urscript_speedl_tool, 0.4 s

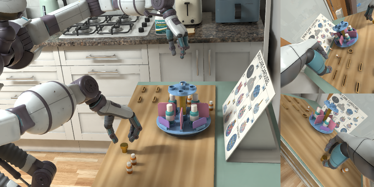R -126 749 1229, 1 100 0, 98 -1 18, 37, tips 21 29 153, 34 87 154, 9 87 154. L 122 604 1686, 0 100 0, -58 1 82, 19, tips 22 -30 153, 23 -86 155, 9 -54 93. Base. Camera 821, -4 42 90, 100 8 0

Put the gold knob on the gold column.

speedl(in_tool([-0.002, -0.002, 0.042, 0.00, 0.00, 0.00]), a=5) # right
rq_move(175) # right
set_thumb([0.000, 0.000, 0.000]) # right
set_index([0.000, 0.000, 0.000]) # right
set_middle([0.000, 0.000, 0.000]) # right
speedl(in_tool([0.000, 0.000, 0.000, 0.00, 0.00, 0.00]), a=5) # left
rq_move(213) # left
set_thumb([0.000, 0.000, 0.000]) # left
set_index([0.000, 0.000, 0.000]) # left
set_middle([0.000, 0.000, 0.000]) # left
set_base([0.000, 0.000, 0.000])
